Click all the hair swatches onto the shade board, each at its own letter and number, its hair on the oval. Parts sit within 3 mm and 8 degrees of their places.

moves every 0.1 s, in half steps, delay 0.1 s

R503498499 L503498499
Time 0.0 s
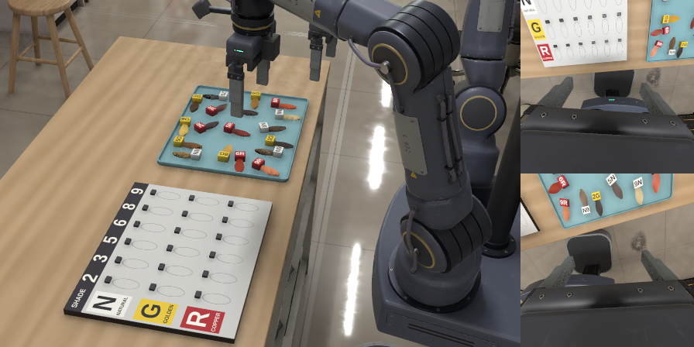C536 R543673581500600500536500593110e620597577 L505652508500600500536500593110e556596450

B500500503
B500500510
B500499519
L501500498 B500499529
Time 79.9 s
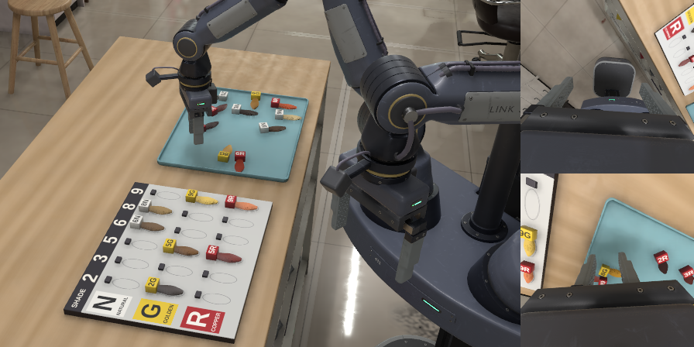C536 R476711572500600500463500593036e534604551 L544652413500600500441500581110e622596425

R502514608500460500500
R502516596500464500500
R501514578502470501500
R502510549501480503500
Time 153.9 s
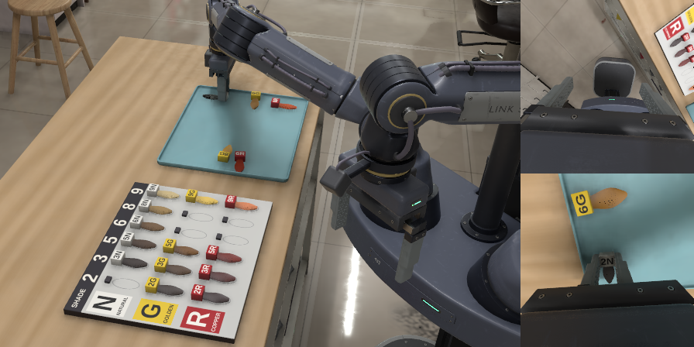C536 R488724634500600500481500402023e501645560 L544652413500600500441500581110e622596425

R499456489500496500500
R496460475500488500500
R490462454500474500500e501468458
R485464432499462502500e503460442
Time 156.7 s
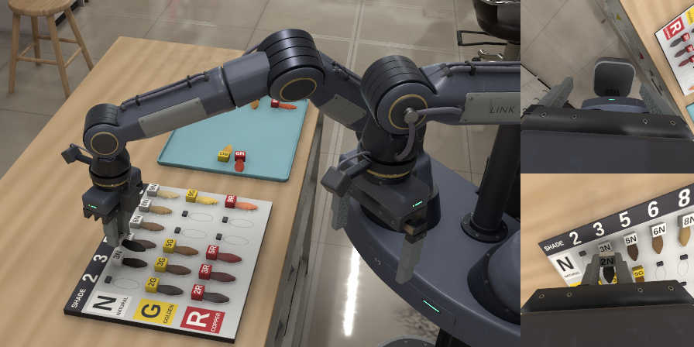C536 R445711475500600501534499594023e519628488 L545652413500600500441500581110e622596425

R488524447498470499500
R492524468499482502500
R498518487499492502500
R501512496
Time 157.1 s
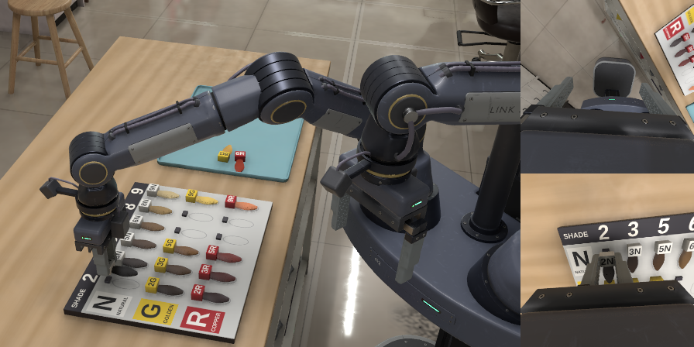C536 R443717467500600500519500598023e516634486 L545652413500600500441500581110e622596425

R502506501
hold
hold
hold
R501506503
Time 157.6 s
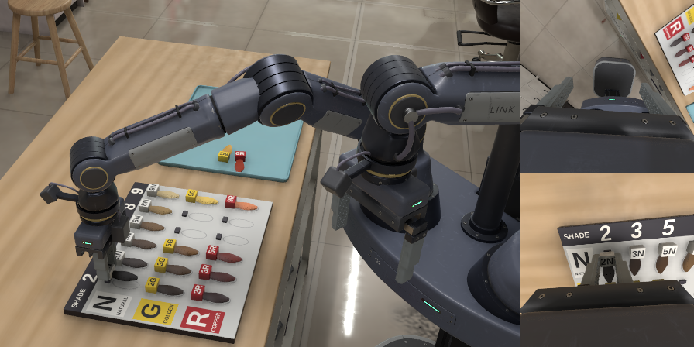C536 R443718467500600500519500598023e516634486 L545652413500600500441500581110e622596425

R501514503
R501518503
R502516501
R502516501
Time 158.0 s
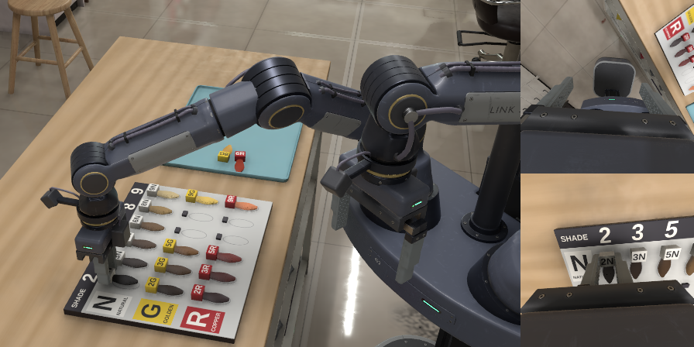C536 R443721467500600500519500598023e515635485 L545652413500600500441500581110e622596425

R502518501
R502522501
R502528501
hold
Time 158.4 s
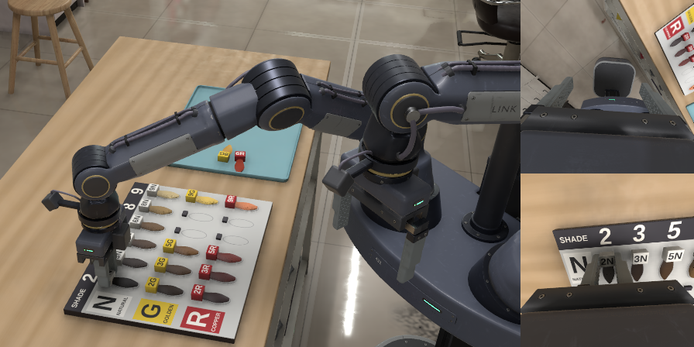C536 R443722467500600500519500598023e514636485 L545652413500600500441500581110e622596425

R502528501
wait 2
R502512501
R502498501
R504494501
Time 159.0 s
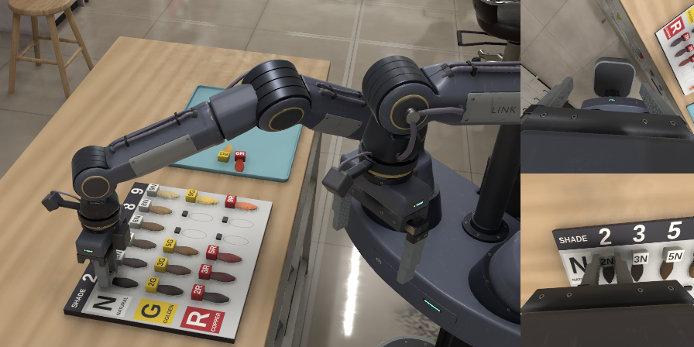C536 R443722467500600500519500598023e515636485 L545652413500600500441500581110e622596425

hold
hold
R502494501
hold
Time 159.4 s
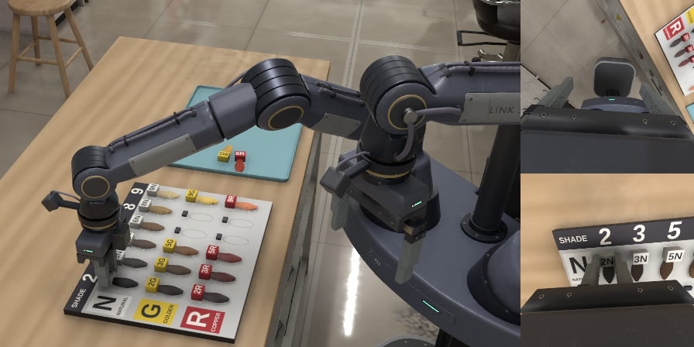C536 R443722467500600500519500598023e515635485 L544652413500600500441500581110e622596425

R502494501500500500513
hold
hold
hold
hold
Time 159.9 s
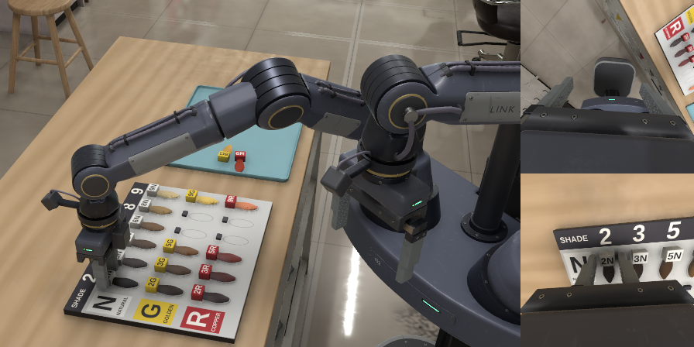C536 R443721467500600500519500598036e515635486 L545652413500600500441500581110e622596425

hold
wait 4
R502486501
R503474503
R507468511
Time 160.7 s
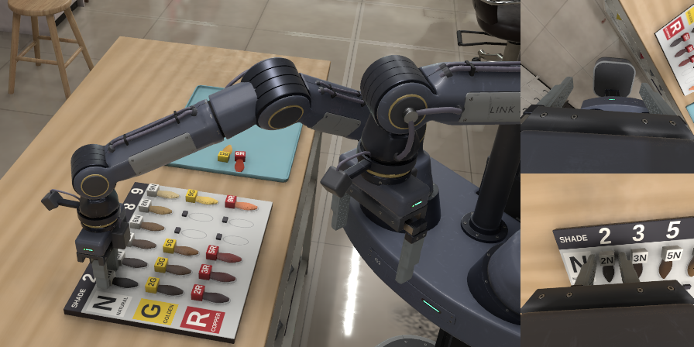C536 R443720467500600500519500598036e515634486 L544652413500600500441500581110e622596425

R513470523
R523474544e520464511
R532474568
R545476591
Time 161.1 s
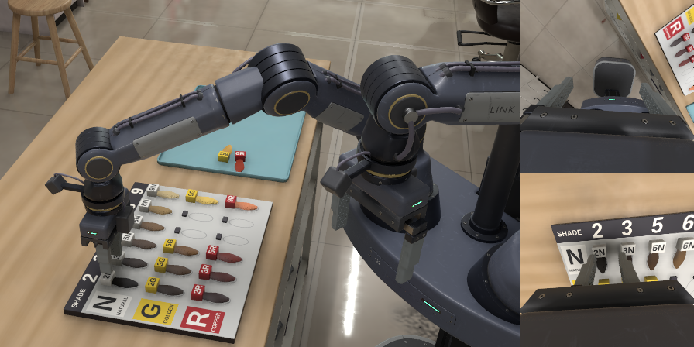C536 R447714474500600500519500598036e520626489 L545652413500600500441500581110e622596425

R552480608
R558486616
R560490623
R559494619e528456556
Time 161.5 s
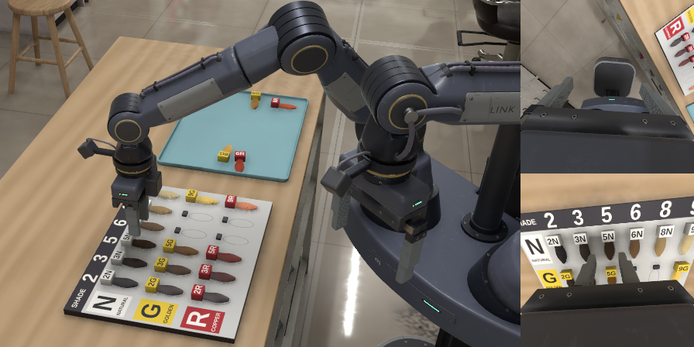C536 R458711497500600500519501598036e527612502 L545652413500600500441500581110e622596425

R559498621
R561500621
R559498621
R559498621
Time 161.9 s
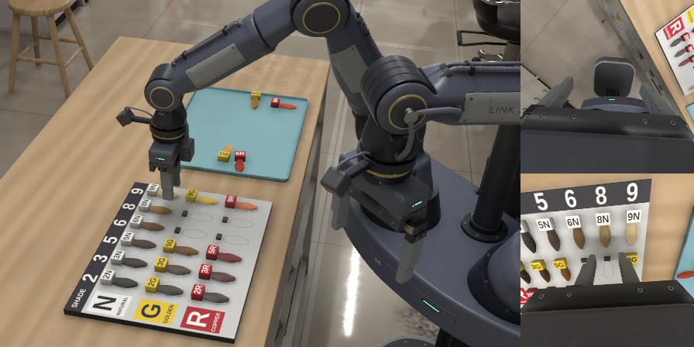C536 R470711523500600500519501598036e533603516 L545652413500600500441500581110e622596425

R561498621
R561498621
R559498619e522486560
R559498621
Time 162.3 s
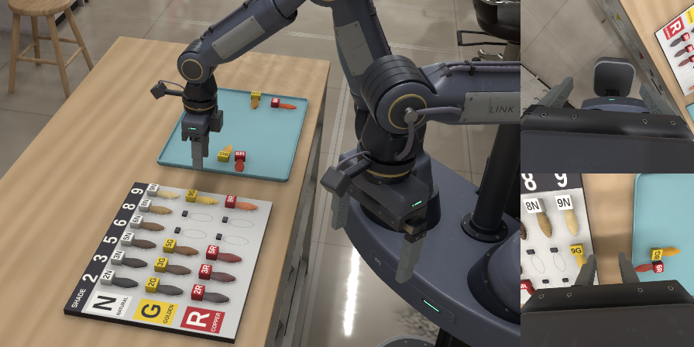C536 R483710549500600499519501598036e539599532 L545652413500600500441500581110e622596425

R559498621
R560498623
R561498621
R559498619
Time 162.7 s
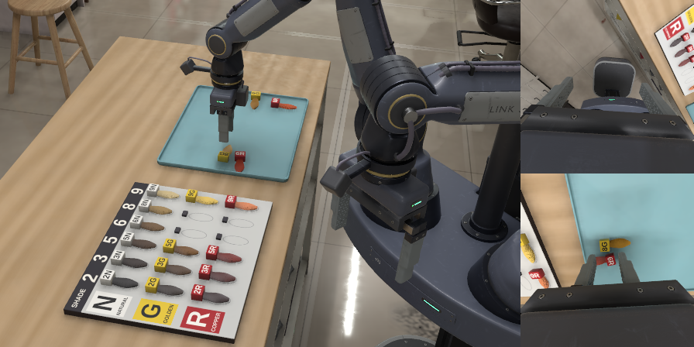C536 R495710574500600499519501598036e543598544 L545652413500600500441500581110e622596425

R561500621
R559502619
R557506618
R559510621
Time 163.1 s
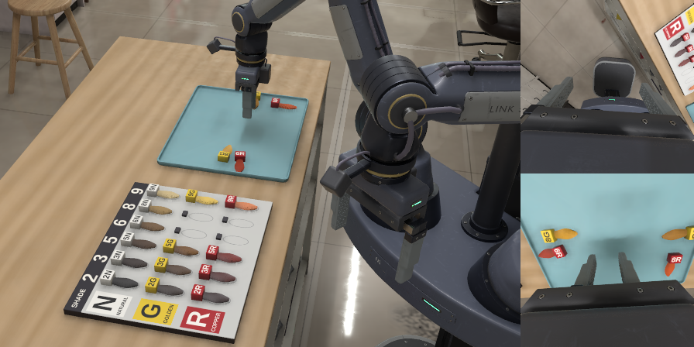C536 R507711599500600499519501598036e537602550 L544652413500600500441500581110e622596425

R558514616
R552516597
R544514578
R530510554
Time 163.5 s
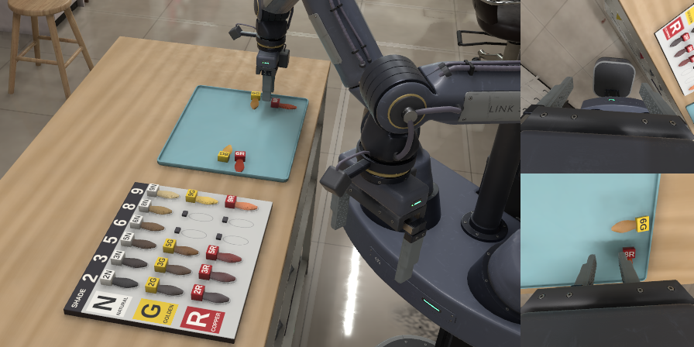C536 R518714622500600499519501598036e528611560 L544652413500600500441500581110e622596425

R519506532
R510504514
Re492508499
hold
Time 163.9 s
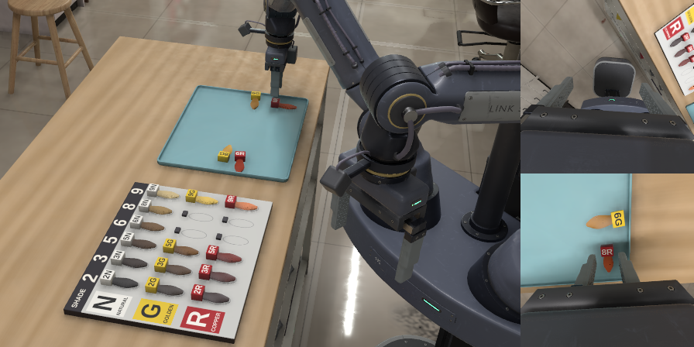C536 R522716628500600500519500598036e526614563 L544652413500600500441500581110e622596425

hold
R501512498500502500500
R501526498
R501534498500502500500
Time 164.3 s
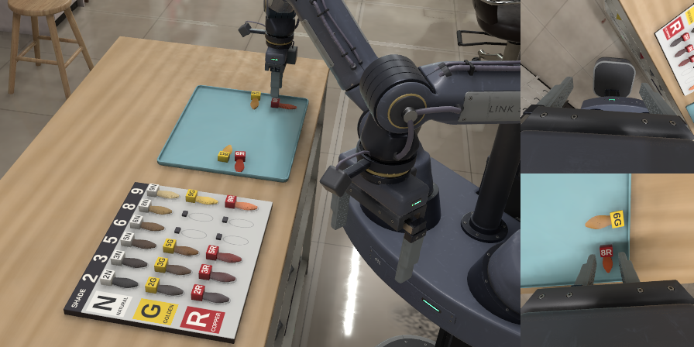C536 R521718628500600500519500598036e524616564 L544652413500600500441500581110e622596425

R503530499
R504522499
R503514499
hold
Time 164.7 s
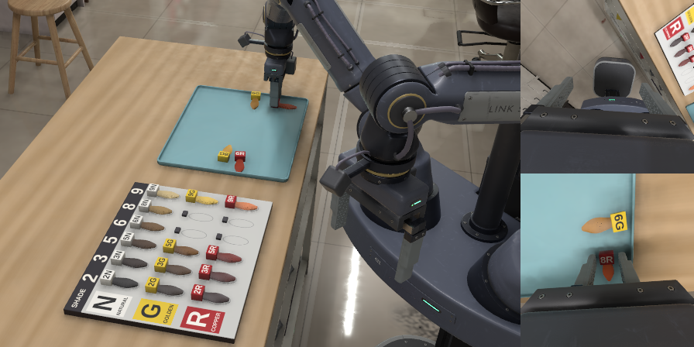C536 R521724628500600500520500598036e523618566 L544652413500600500441500581110e622596425

hold
R502498501500500500464
hold
hold
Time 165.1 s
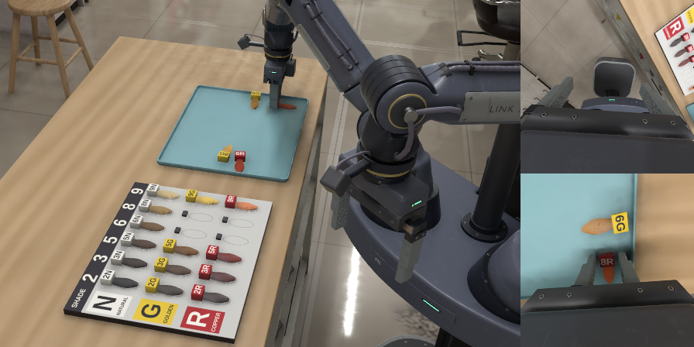C536 R521725628500600500520500598036e522619566 L544652413500600500441500581110e622596425

hold
hold
hold
hold
